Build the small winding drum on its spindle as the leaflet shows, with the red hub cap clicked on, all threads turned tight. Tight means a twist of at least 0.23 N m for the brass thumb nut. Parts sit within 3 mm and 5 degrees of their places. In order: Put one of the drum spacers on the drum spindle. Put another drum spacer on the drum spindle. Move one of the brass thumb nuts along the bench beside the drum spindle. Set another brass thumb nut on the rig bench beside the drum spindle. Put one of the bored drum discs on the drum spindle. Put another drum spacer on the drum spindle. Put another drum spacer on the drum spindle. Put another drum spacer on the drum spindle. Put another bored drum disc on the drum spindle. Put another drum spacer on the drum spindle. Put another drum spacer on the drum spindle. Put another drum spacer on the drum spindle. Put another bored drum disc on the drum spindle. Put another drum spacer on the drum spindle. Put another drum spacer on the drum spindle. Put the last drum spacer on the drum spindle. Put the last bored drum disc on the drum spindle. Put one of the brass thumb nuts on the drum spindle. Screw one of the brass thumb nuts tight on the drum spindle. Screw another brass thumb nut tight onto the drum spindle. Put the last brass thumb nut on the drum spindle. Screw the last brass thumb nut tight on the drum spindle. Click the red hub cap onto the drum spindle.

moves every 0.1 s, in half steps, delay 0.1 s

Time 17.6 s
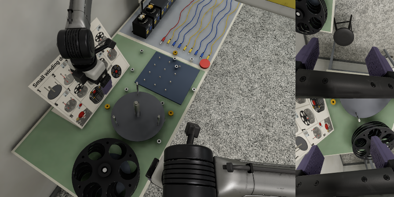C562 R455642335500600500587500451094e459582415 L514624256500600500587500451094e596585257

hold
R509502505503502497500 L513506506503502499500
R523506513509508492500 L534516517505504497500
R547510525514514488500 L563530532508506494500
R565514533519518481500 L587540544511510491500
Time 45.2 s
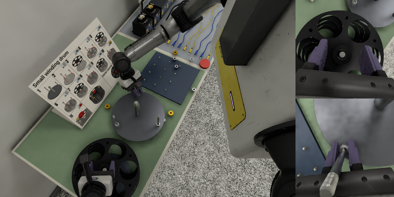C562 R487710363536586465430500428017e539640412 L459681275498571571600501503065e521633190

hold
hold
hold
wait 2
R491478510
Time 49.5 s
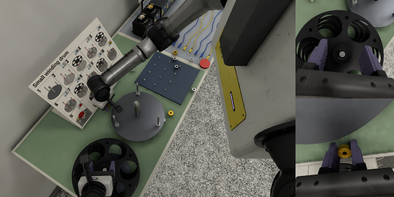C562 R449717350499600500451499413025e514642391 L460681275498571571600501503065e521633190

R419450477
R432482431
R475518406
R517544419
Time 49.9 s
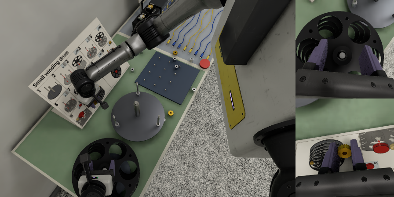C562 R435707346500600499451500413025e503638385 L459681276498571571600501503065e521633190

R537554449
R531552474
R514544490
R505538497500500500513
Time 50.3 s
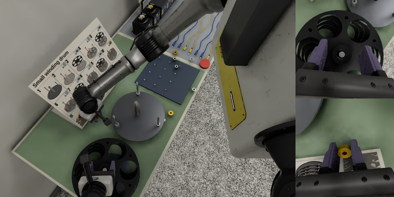C562 R439716335500600500451500413025e504641375 L460681275498571571600501503065e521633190

R503522499
hold
hold
hold
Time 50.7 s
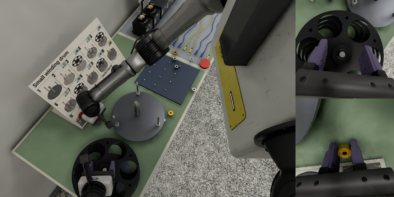C562 R440722334500600500451500413025e504641372 L459681275498571571600501503065e521633190

hold
hold
hold
hold
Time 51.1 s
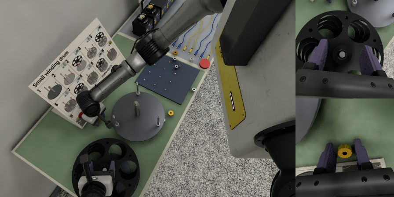C562 R440722334500600500451500413038e504641372 L459681275498571571600501503065e521633190

hold
R500476500
R501446496500498500504
R500412487e500492542
R501390477500496500500
